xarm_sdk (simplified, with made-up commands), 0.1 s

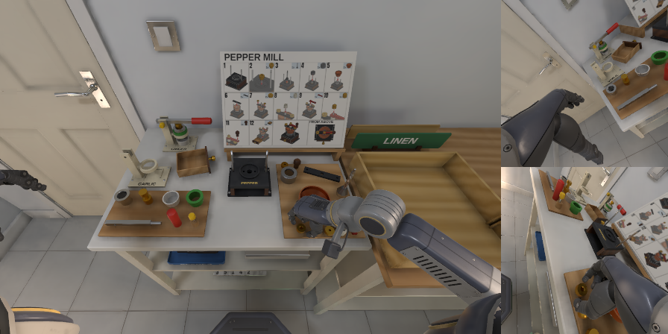R 369 -141 30, 0 1 -100, 70 71 1, 22, tips 15 21 124, 15 72 125, 6 43 74, -9 40 66, -21 39 60. L 328 479 197, 0 0 -100, -100 0 0, 96, tips 15 12 123, 21 -106 124, 4 -106 125, -13 -107 122, -28 -104 102. Base. Head 0 49. Camera 110 1 580, 66 0 -75, 0 -100 0
right.set_servo_cartesian([369.3, -140.7, 29.7, 179.3, -0.4, 135.5])
right.set_gripper_position(195)
right.move_thumb(14.7, 20.8, 124.2)
right.move_index(15.3, 72.3, 125.2)
right.move_middle(6.2, 43.5, 73.9)
right.move_ring(-9.5, 40.2, 66.2)
right.move_little(-21.3, 39.2, 59.9)
left.set_servo_cartesian([328.0, 478.7, 196.9, 179.9, -0.1, -89.9])
left.set_gripper_position(850)
left.move_thumb(15.0, 12.1, 123.1)
left.move_index(21.1, -105.7, 124.2)
left.move_middle(4.0, -106.2, 125.3)
left.move_ring(-12.5, -106.9, 121.5)
left.move_little(-28.1, -104.4, 102.2)
base.move(0.0, 0.0, 0.0)
head.move(0.1, 48.7)

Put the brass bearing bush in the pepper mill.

right.set_servo_cartesian([369.2, -140.6, 29.9, 179.2, -0.4, 135.4])
right.set_gripper_position(134)
right.move_thumb(14.7, 25.8, 124.2)
right.move_index(14.3, 68.3, 125.2)
right.move_middle(6.2, 43.5, 73.4)
right.move_ring(-9.5, 40.2, 65.5)
right.move_little(-21.1, 39.2, 60.0)
left.set_servo_cartesian([328.0, 478.7, 196.9, 179.9, -0.1, -90.0])
head.move(0.3, 48.7)
